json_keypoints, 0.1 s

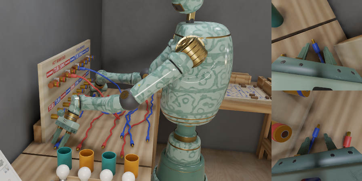R 600 -384 819, 34 -48 -81, -84 -55 -3, 48. L 605 280 817, 33 48 -81, 82 -57 0, 48. Base. Camera 165 1324 1460, 9 -94 -32, -99 -11 6
{"right": {"points": [559.1, -325.9, 916.1, 628.9, -365.3, 820.4, 571.6, -402.7, 818.5]}, "left": {"points": [565.0, 222.6, 914.5, 632.6, 260.5, 816.7, 576.6, 299.6, 817.0]}, "base": [0.0, 0.0, 0.000]}

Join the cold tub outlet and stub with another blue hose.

{"right": {"points": [560.6, -325.9, 915.9, 629.5, -365.3, 819.6, 572.2, -402.7, 818.2]}, "left": {"points": [565.4, 222.9, 913.9, 616.6, 272.2, 816.2, 593.4, 288.4, 816.3]}, "base": [0.1, 0.0, 0.000]}
